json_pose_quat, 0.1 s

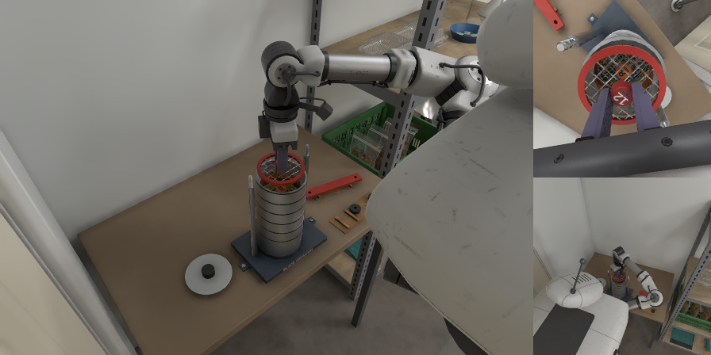R 588 -5 281, -1 0 -100, -86 52 1, 24. Base. Camera 116 394 809, 58 -44 -68, -62 -79 -2
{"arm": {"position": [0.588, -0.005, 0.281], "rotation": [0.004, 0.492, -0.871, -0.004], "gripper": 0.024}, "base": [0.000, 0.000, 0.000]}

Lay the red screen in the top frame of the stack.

{"arm": {"position": [0.587, -0.004, 0.277], "rotation": [0.004, 0.492, -0.871, -0.006], "gripper": 0.000}}
